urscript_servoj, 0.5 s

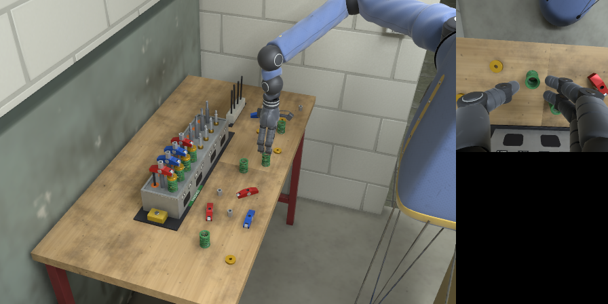R joints 84 52 -105 114 -73 -11 59, 639 -293 92, 0 1 -100, -4 100 1, 45, tips 0 -34 176, 15 33 178, -15 33 178. Torso joints 876. Base. Camera 251 1156 1162, 29 -75 -60, -93 -36 0
servoj([1.4628, 0.9017, -1.8295, 1.9907, -1.2727, -0.1961, 1.0303])
rq_move(180)
set_thumb([0.000, -0.034, 0.176])
set_index([0.015, 0.033, 0.178])
set_middle([-0.015, 0.033, 0.178])
set_torso([0.876])
set_base([0.000, 0.000, 0.0000])

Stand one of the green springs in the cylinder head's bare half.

servoj([1.4287, 0.8860, -1.8354, 1.9571, -1.2498, -0.2241, 1.0101])
rq_move(190)
set_thumb([0.000, -0.030, 0.176])
set_index([0.015, 0.031, 0.178])
set_middle([-0.015, 0.031, 0.178])
set_base([0.000, 0.000, -0.0002])
